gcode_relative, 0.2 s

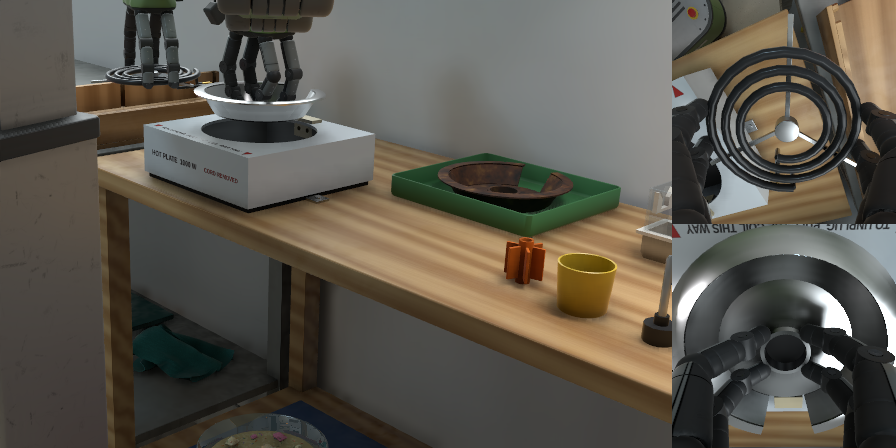R 517 124 117, -1 -1 -100, 25 97 -1, 24, tips 19 -18 146, 18 21 146, -18 23 146, -18 -20 146. L 534 336 131, 0 0 -100, 61 79 0, 124, tips 19 70 147, 18 -70 146, -18 -71 147, -18 69 147. Base. Camera -589 -649 384, 82 48 -31, 51 -86 4

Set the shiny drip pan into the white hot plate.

T1 G91 G1 X0.9 Y2.0 Z0.3 A-0.5 B0.0 C-0.9 S8.7
T2 G91 G1 X0.0 Y0.0 Z0.0 A0.0 B0.0 C0.0 S109.2
